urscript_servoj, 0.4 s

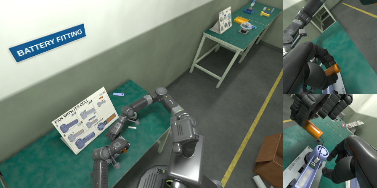R joints 87 48 -82 107 109 -35 -30, 489 -32 95, 10 40 -91, 23 88 41, 8, tips 15 30 124, 15 62 125, 6 44 75, -10 40 66, -21 39 60. L joints 91 38 -74 104 127 -68 -53, 391 21 141, -11 -24 -97, 39 88 -26, 16, tips 15 -30 124, 24 -60 125, 7 -61 125, -10 -43 56, -22 -42 51. Torso joints 195. Base. Camera 217 429 1177, 16 -65 -74, -94 -32 8
servoj([1.5189, 0.8355, -1.4295, 1.8698, 1.8991, -0.6025, -0.5274]) # right
rq_move(234) # right
set_thumb([0.015, 0.030, 0.124]) # right
set_index([0.015, 0.062, 0.125]) # right
set_middle([0.006, 0.044, 0.075]) # right
set_ring([-0.010, 0.040, 0.066]) # right
set_little([-0.021, 0.039, 0.060]) # right
servoj([1.5858, 0.6689, -1.2879, 1.8143, 2.2202, -1.1955, -0.9238]) # left
rq_move(213) # left
set_thumb([0.015, -0.030, 0.124]) # left
set_index([0.024, -0.060, 0.125]) # left
set_middle([0.007, -0.061, 0.125]) # left
set_ring([-0.010, -0.043, 0.056]) # left
set_little([-0.022, -0.042, 0.051]) # left
set_torso([0.195])
set_base([0.000, 0.000, 0.0000])

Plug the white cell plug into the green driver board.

servoj([1.5193, 0.8364, -1.4317, 1.8688, 1.9030, -0.6008, -0.5330]) # right
rq_move(233) # right
set_middle([0.007, 0.044, 0.074]) # right
set_ring([-0.009, 0.040, 0.066]) # right
set_little([-0.021, 0.039, 0.059]) # right
servoj([1.5849, 0.6689, -1.2884, 1.8141, 2.2197, -1.1949, -0.9247]) # left
rq_move(252) # left
set_thumb([0.018, -0.047, 0.119]) # left
set_index([0.022, -0.050, 0.122]) # left
set_middle([0.006, -0.055, 0.122]) # left
set_ring([-0.011, -0.042, 0.056]) # left
